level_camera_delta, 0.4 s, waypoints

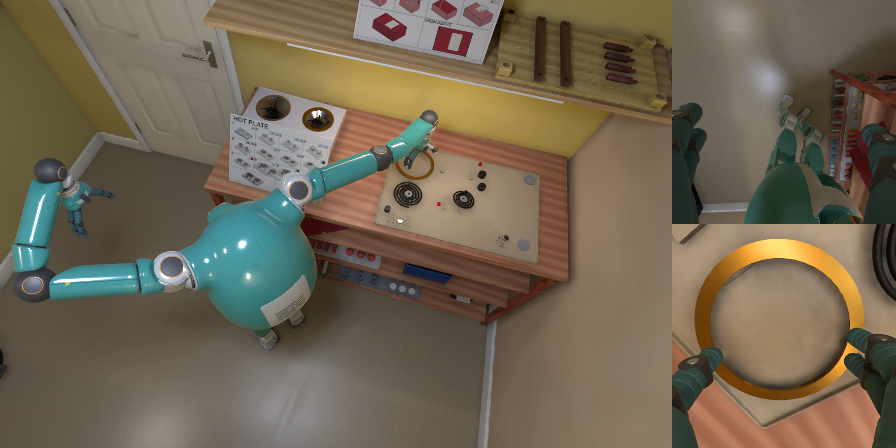R 404 1380 1062, 1 100 -2, -70 -1 -71, 102, tips 0 -61 146, 12 59 147, -12 59 147. L -732 1116 606, 0 100 0, 37 0 93, 126, tips 0 75 145, 12 -74 147, -12 -74 147. Base. Camera 2313, 3 89 46, 100 -3 0

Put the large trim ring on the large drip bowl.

R503520502501500501499t500500500i500500500m500500500 B500500500
